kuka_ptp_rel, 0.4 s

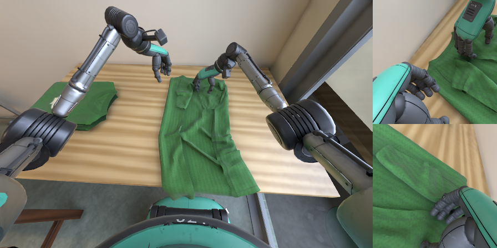R joints 71 7 -35 42 65 -75 -62, 663 -54 822, 4 -1 -100, 25 97 0, 43, tips 15 18 125, 21 76 126, 4 76 126, -13 77 122, -28 79 109. L joints 64 30 -38 92 51 -85 15, 604 125 940, -7 -2 -100, -91 41 5, 42, tips 15 -18 125, 21 -75 126, 4 -75 125, -13 -76 122, -28 -78 109. Torso joints 211. Base. Head 3 46. Camera 149 4 1248, 57 4 -82, 5 -100 -1

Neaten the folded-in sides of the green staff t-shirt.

R: PTP_REL {A1 0.42, A2 -0.42, A3 0.03, A4 -1.33, A5 0.20, A6 0.03, A7 -1.19}
R: GRIP(44.0)
R: SET_index({index_x 0.0, index_y 1.6, index_z 0.0})
L: PTP_REL {A1 0.00, A2 0.00, A3 0.01, A4 -0.05, A5 0.02, A6 0.02, A7 -0.04}
L: GRIP(41.4)
